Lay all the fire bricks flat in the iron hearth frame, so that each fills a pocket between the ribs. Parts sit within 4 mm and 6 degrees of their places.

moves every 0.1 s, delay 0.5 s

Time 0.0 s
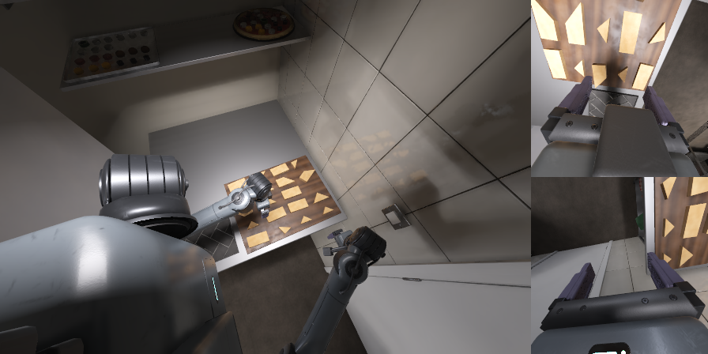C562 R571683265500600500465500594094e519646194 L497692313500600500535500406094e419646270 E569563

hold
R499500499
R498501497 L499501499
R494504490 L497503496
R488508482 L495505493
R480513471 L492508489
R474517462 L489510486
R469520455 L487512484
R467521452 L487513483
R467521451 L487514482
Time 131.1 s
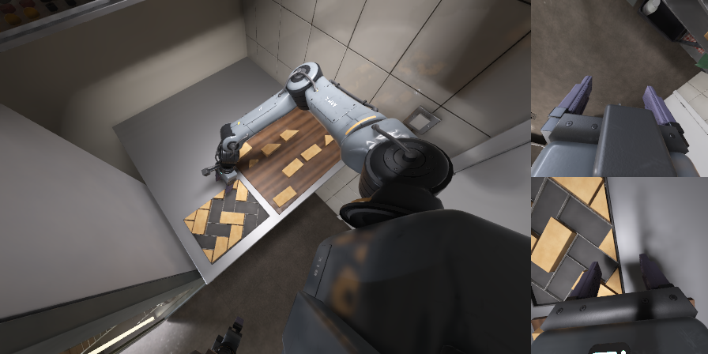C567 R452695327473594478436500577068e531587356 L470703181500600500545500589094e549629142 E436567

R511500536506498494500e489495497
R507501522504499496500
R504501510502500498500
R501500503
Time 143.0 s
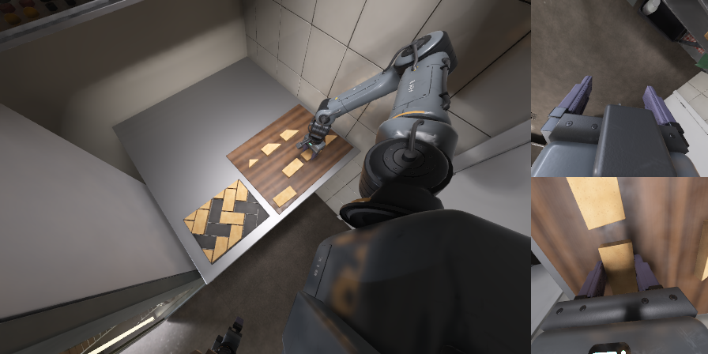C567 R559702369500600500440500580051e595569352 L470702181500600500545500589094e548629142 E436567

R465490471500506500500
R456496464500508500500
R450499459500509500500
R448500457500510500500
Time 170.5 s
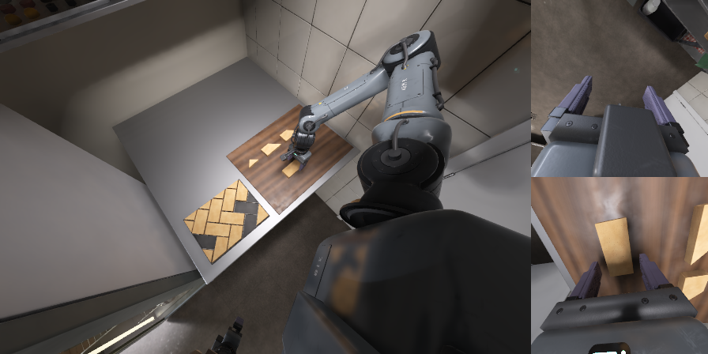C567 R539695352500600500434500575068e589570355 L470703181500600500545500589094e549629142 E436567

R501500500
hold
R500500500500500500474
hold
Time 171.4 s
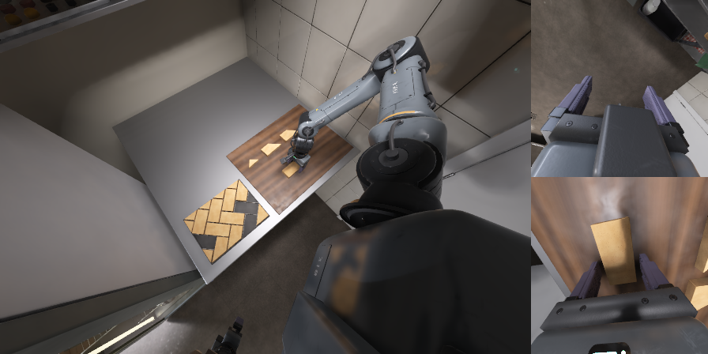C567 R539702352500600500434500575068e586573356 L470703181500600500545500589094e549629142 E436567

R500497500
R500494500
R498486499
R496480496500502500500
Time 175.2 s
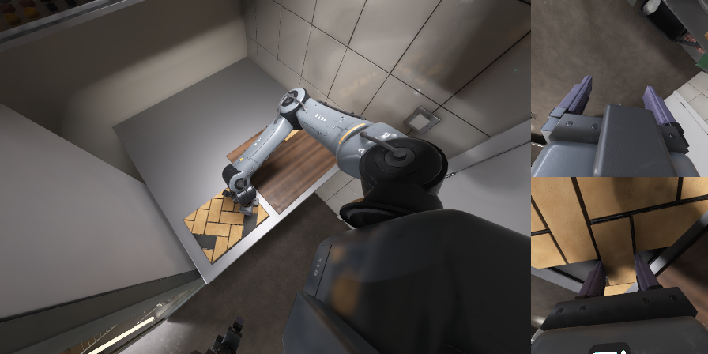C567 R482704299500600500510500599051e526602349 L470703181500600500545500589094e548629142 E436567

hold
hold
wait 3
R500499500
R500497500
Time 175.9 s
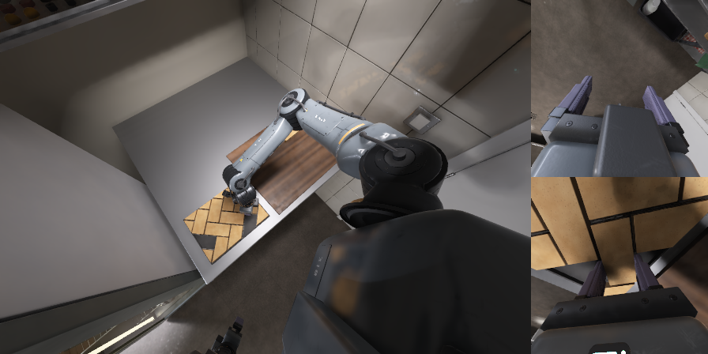C567 R482704299500600500510500599053e526602349 L470703181500600500545500589094e548629142 E436567

R500491502500501500500
R501483503500503500500
R503480509500508500500
R506483518500515500500
R509488530500523500500
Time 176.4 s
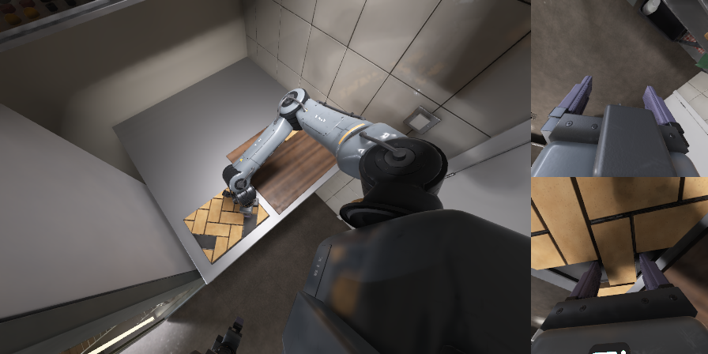C567 R482704299500600500510500599069e526602349 L470703181500600500545500589094e549629142 E436567

R512494539500532500500
R514499546500539500500
R515500550500542500500
R516500552499542500500
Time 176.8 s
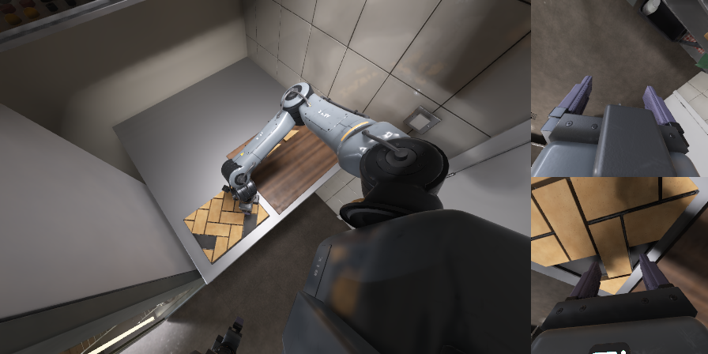C567 R483697302500600500519500598069e528599351 L470703181500600500545500589094e549629142 E436567

R516500551500542500500e531485507
R516501551500542500500e527486505
R515500551500542500500e524489503
R516500551500543500500e522490502
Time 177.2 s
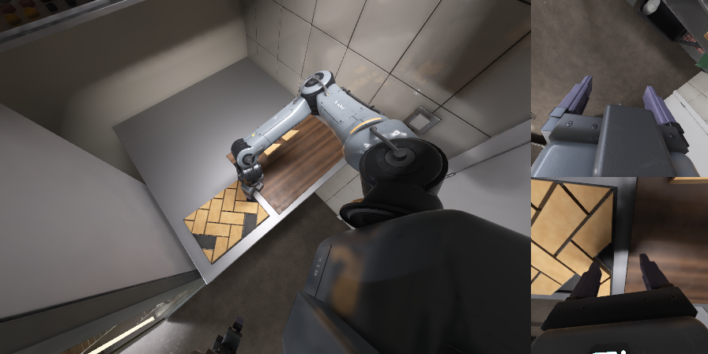C567 R489695319500600500565500576069e541594357 L470703181500600500545500589094e549629142 E436567

R515500551500543500500
R515500550500541500500
R515501548501540500500
R513501543501535500500
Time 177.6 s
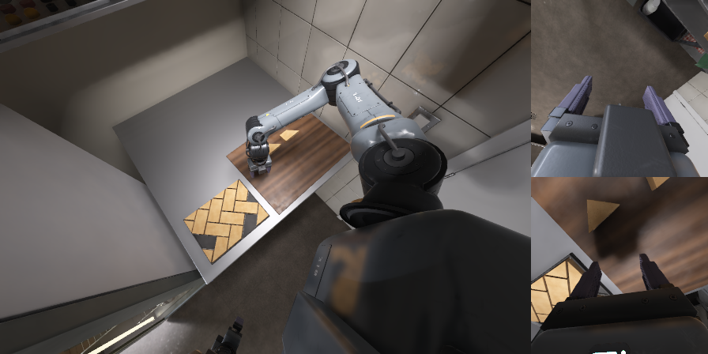C567 R495695339500600500596500529069e556588360 L470703181500600500545500589094e549629142 E436567

R510501533500528500500
R507500522500519500500
R504500512500510500500
R501500505
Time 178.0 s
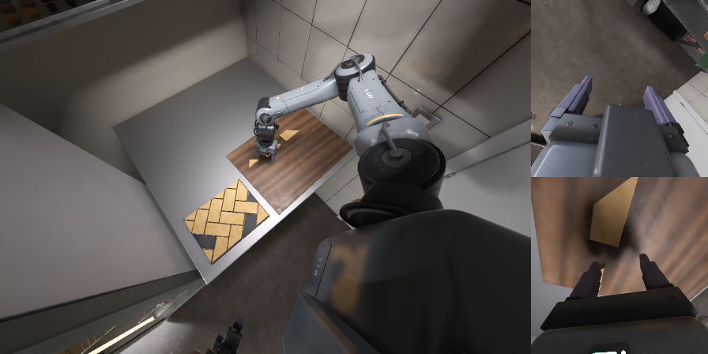C567 R503695364500600500591500458069e564584360 L470703181500600500545500589094e549629142 E436567

R500500501500501500500
hold
hold
hold
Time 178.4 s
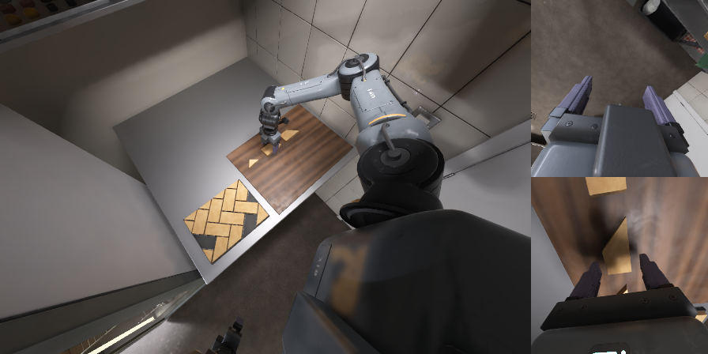C567 R507695377500600500569500428069e566584360 L470703181500600500545500589094e549629142 E436567

hold
R499506500
R499512501
R499514500
R500513499
R500507500
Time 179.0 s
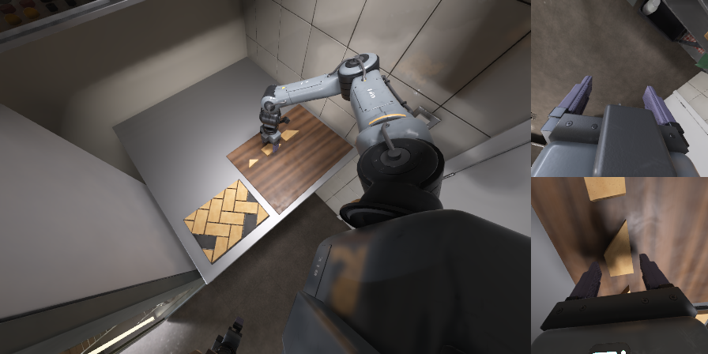C567 R508695378500600500568500426069e566584360 L470703181500600500545500589094e549629142 E436567

R500502500
hold
R500500500
R500500500501500500474
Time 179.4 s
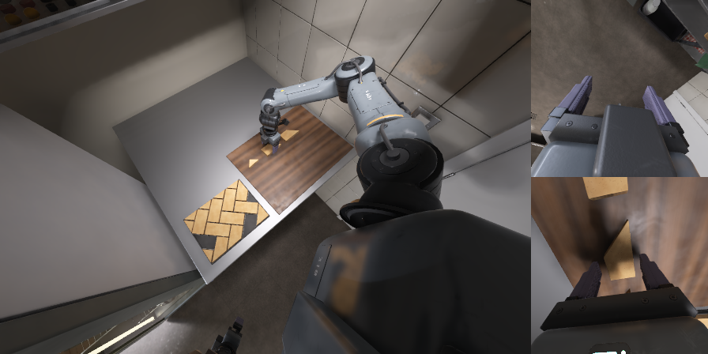C567 R507699378500600500568500426069e564586359 L470703181500600500545500589094e548629142 E436567

hold
hold
hold
hold
hold
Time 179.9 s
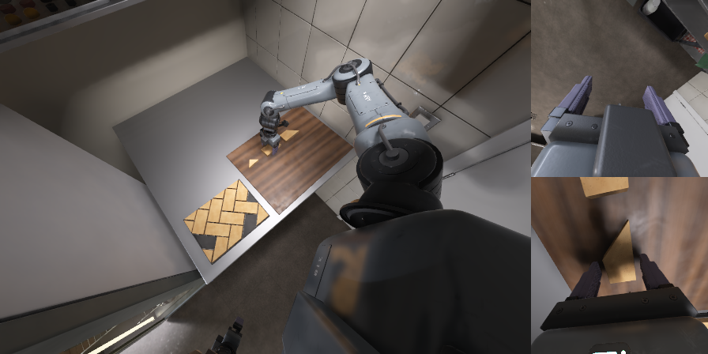C567 R507701378500600500568500426069e563587359 L470703181500600500545500589094e549629142 E436567

hold
R500498500
R500494500
R499486498500499500500
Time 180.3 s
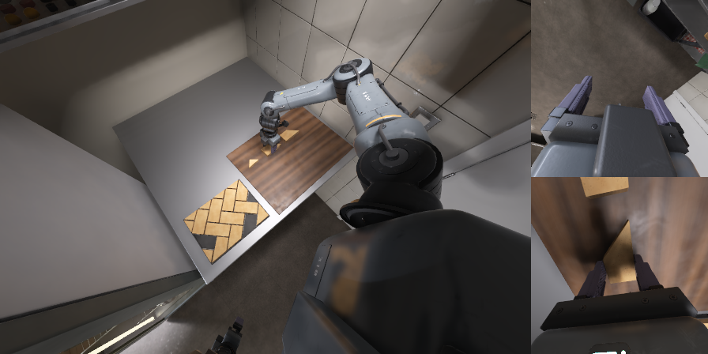C567 R507701378500600501568501426051e563587359 L470703181500600500545500589094e549629142 E436567

R497479495500496500500
R490479485500491500500
R483483473499485500500
R475490460499478500500
R470497451500472500500e477507500
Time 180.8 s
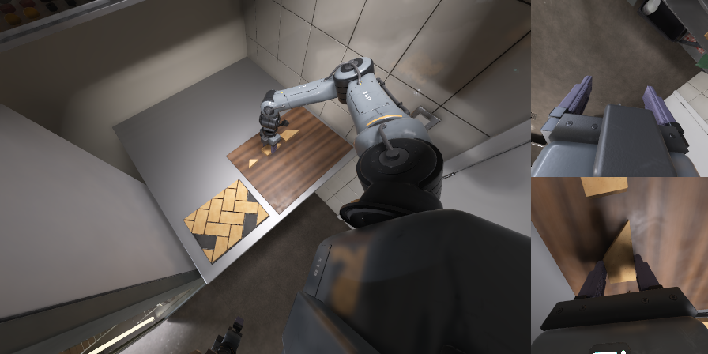C567 R507700378500600500568500427051e564587359 L470703181500600500545500589094e549629142 E436567

R467500443500469500500e469509499
R465499441500468500500
R465499441500467500500
R465500441500467500500
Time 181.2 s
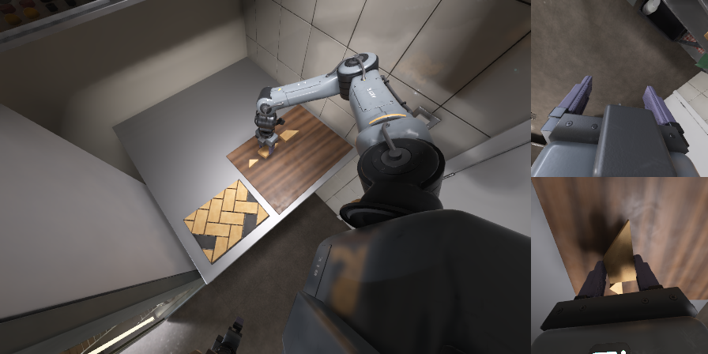C567 R502691369500600500580500440051e565584360 L470703181500600500545500589094e548629142 E436567

R464500441500467500500
R464500441500467500500e449512484
R465499441500467500500e446508480
R465499441499467500500e446507475
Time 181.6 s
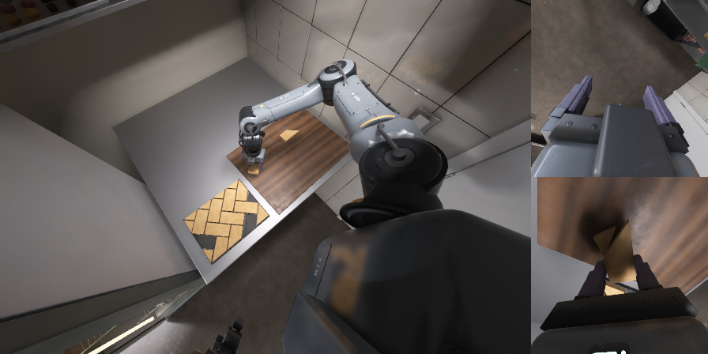C567 R487691344500600500599500483051e553588360 L470703181500600500545500589094e548629142 E436567

R465499441499467500500e442499470
R465500441500467500500e443497465
R464500442500468500500e447500459
R465501441500468500500e452501454
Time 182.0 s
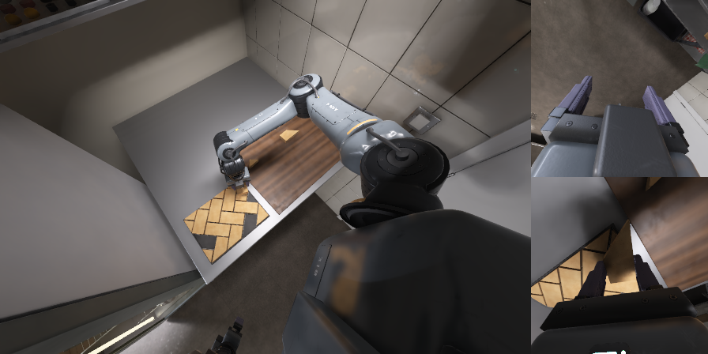C567 R471691319500600500594500534051e532594354 L470703181500600500545500589094e548629142 E436567

R467503443500468501500
R469506447500470501500
R474507456500476500500
R480506467500482500500
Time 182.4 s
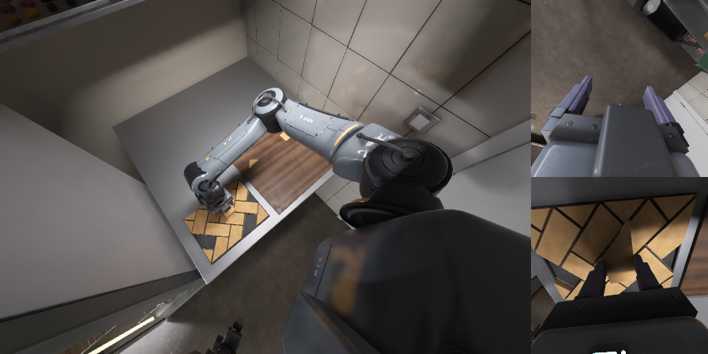C567 R457691296500600500570500571051e507595342 L470703181500600500545500589094e548629141 E436567

R488504481500489501500
R495502492500495501500
hold
hold
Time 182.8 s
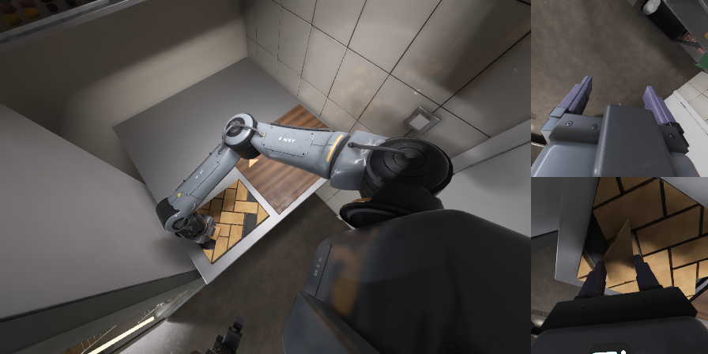C567 R440694269500600500525500597051e488596321 L470703181500600500545500589094e548629142 E436567

hold
hold
hold
R500503500
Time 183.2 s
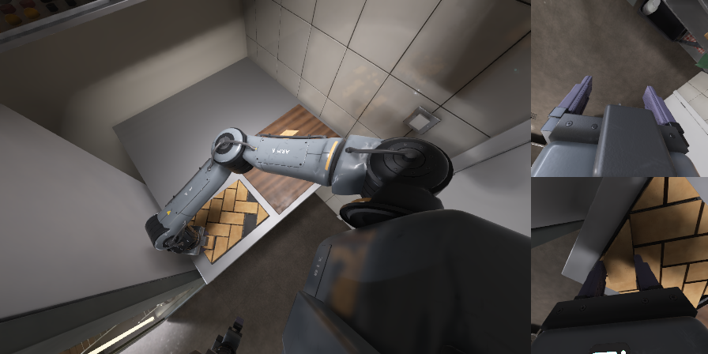C567 R436696261500600500511500599051e482596310 L470703181500600500545500589094e548629142 E436567

R500506500
R500509500
R500510500
R500510500
R500508500
R500506500
R500504500
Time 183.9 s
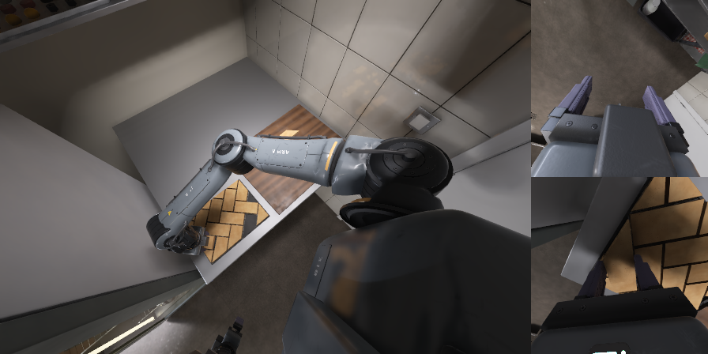C567 R436697261500600500511500599051e482597309 L470703181500600500545500589094e549629142 E436567

hold
hold
hold
R500500500500500499518
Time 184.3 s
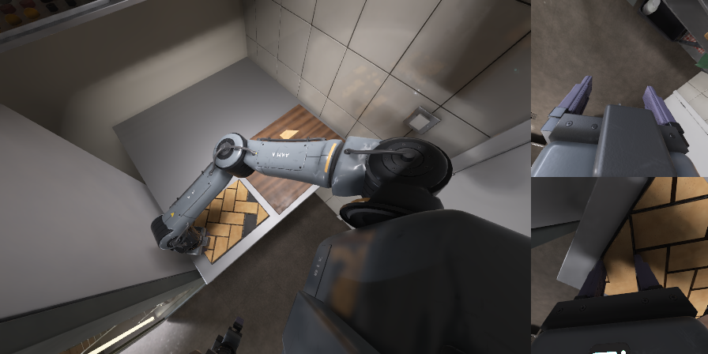C567 R436701262500600500511500599051e482599308 L470703181500600500545500589094e549629142 E436567

hold
hold
hold
hold
hold
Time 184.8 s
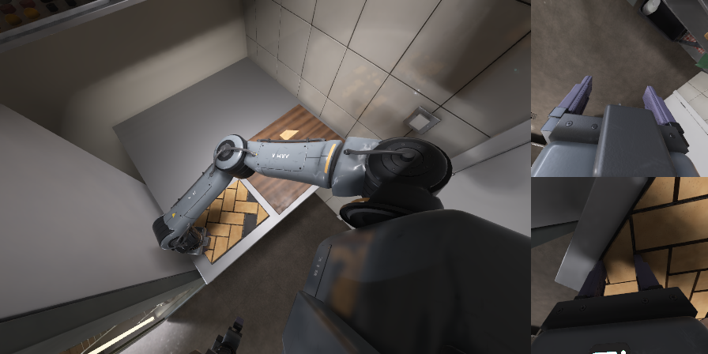C567 R436702262500600500511500599051e483600307 L470703181500600500545500589094e549629142 E436567

R500499500
R500497500
R500493501
R502487504500499500500
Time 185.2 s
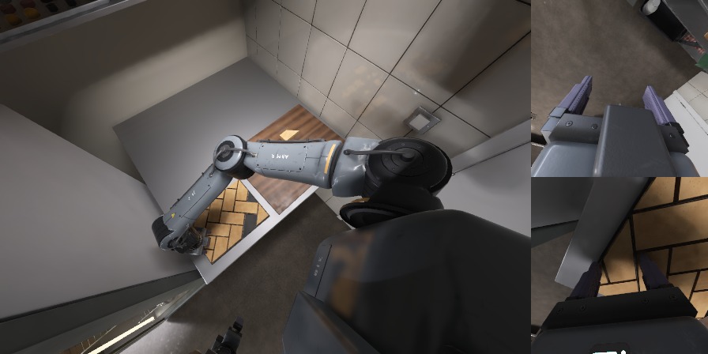C567 R436703261500600500511500599069e482600307 L470703181500600500545500589094e549629142 E436567

R506485510500498500500
R512487519500497500500
R521491530500495500500
R528495541500493500500
R533499548500492500500
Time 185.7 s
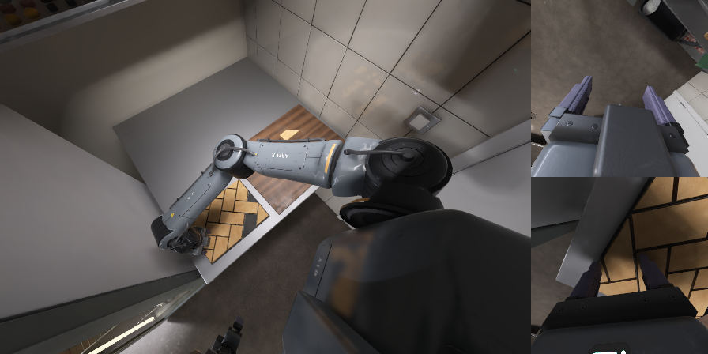C567 R436701262500600500511500599069e482599308 L470703181500600500545500589094e549629142 E436567

R536501551500491500500
R536500552500491500500e537486545
R536500553500491499500
R536500553500491499500
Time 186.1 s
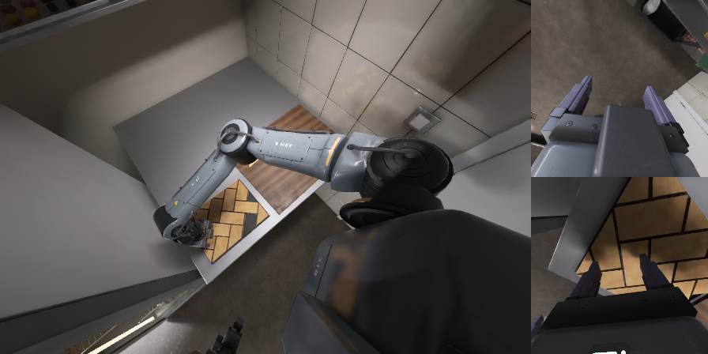C567 R441695270500600500506500600069e486595319 L470703181500600500545500589094e549629142 E436567

R536500553500491500500
R536501553500491500500
R536501553500491500500
R536500552500491500500
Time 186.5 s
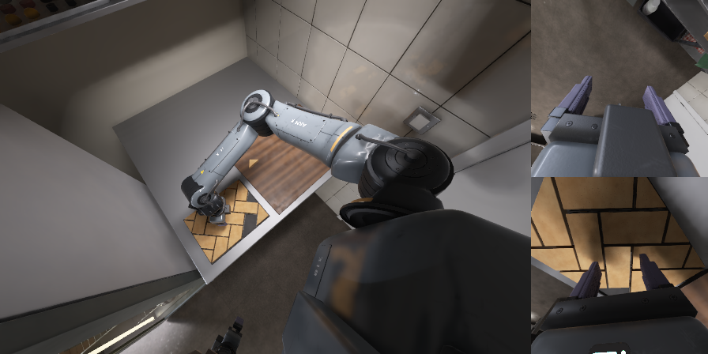C567 R457695291499600500493500600069e501591339 L470703181500600500545500589094e549629142 E436567

R536500553500491500500
R536500553500491500500e545486512
R536500553500491500500e544485509
R536500553500491500500
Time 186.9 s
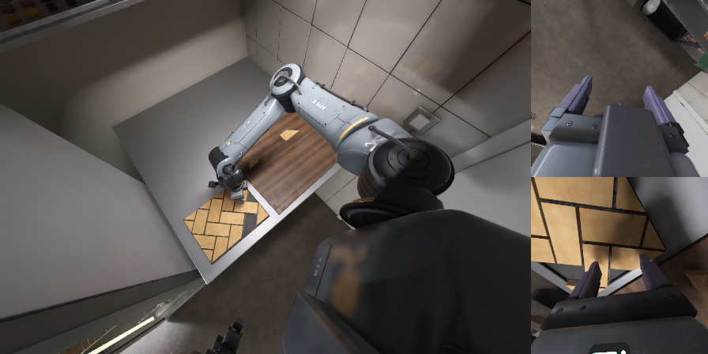C567 R473695315500600500479500598069e522585353 L470703181500600500545500589094e549629142 E436567

R537500553500491499500
R536500553500491500500
R536500553500491500500
R536500552500491500500
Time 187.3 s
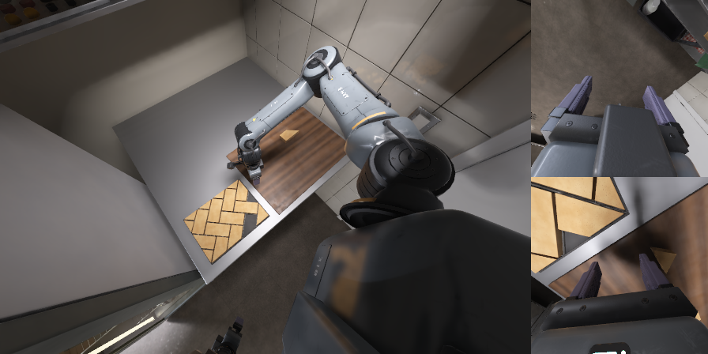C567 R489695338500600500466500594069e543580361 L470703181500600500545500589094e549629142 E436567

R535500552500491500500
R535501552500491500500
R534501550501491500500
R530500544501493500500
